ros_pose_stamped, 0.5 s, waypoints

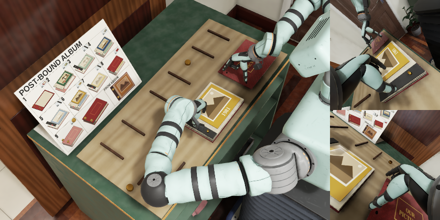R 412 -158 78, 0 24 -97, 100 1 0, 57, tips 13 -8 104, 13 87 105, 6 36 62. L 413 78 73, -1 -4 -100, -9 100 -3, 34, tips 12 -7 105, 13 -72 106, 5 -36 62. Base. Camera -5 711 1226, 38 -42 -82, -80 -60 -6
right_pose: {position: {x: 0.4119, y: -0.1585, z: 0.0779}, orientation: {x: -0.700, y: -0.704, z: -0.085, w: 0.086}}
right_gripper: {position: 0.0568}
right_thumb: {thumb_x: 0.0130, thumb_y: -0.0081, thumb_z: 0.1039}
right_index: {index_x: 0.0126, index_y: 0.0867, index_z: 0.1046}
right_middle: {middle_x: 0.0057, middle_y: 0.0361, middle_z: 0.0620}
left_pose: {position: {x: 0.4126, y: 0.0785, z: 0.0728}, orientation: {x: 0.045, y: -0.999, z: 0.018, w: 0.008}}
left_gripper: {position: 0.0339}
left_thumb: {thumb_x: 0.0121, thumb_y: -0.0074, thumb_z: 0.1049}
left_index: {index_x: 0.0125, index_y: -0.0717, index_z: 0.1056}
left_middle: {middle_x: 0.0053, middle_y: -0.0361, middle_z: 0.0622}
base: {forward: 0.0000, left: 0.0000, turn_left: 0.000}

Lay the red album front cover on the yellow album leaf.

right_pose: {position: {x: 0.4130, y: -0.2404, z: 0.0771}, orientation: {x: -0.700, y: -0.704, z: -0.085, w: 0.086}}
right_gripper: {position: 0.0570}
right_thumb: {thumb_x: 0.0133, thumb_y: -0.0078, thumb_z: 0.1045}
right_index: {index_x: 0.0127, index_y: 0.0868, index_z: 0.1047}
right_middle: {middle_x: 0.0057, middle_y: 0.0361, middle_z: 0.0619}
left_pose: {position: {x: 0.4121, y: 0.0012, z: 0.0750}, orientation: {x: 0.300, y: -0.952, z: 0.044, w: 0.039}}
left_gripper: {position: 0.0568}
left_thumb: {thumb_x: 0.0121, thumb_y: 0.0082, thumb_z: 0.1038}
left_index: {index_x: 0.0125, index_y: -0.0863, index_z: 0.1046}
left_middle: {middle_x: 0.0053, middle_y: -0.0361, middle_z: 0.0624}
base: {forward: 0.0001, left: 0.0000, turn_left: 0.000}
